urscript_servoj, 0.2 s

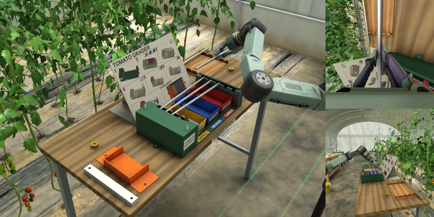R joints -56 104 70 118 106 83 27, 783 -35 181, 67 1 -74, -74 4 -67, 11. Torso joints 607. Base. Camera 43 1311 957, 51 -62 -59, -77 -63 0
servoj([-0.9853, 1.8171, 1.2191, 2.0552, 1.8516, 1.4464, 0.4794])
rq_move(232)
set_torso([0.607])
set_base([0.000, 0.000, 0.0000])

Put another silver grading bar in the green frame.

servoj([-1.1431, 1.7757, 1.1804, 2.1311, 1.8186, 1.4322, 0.5644])
rq_move(255)
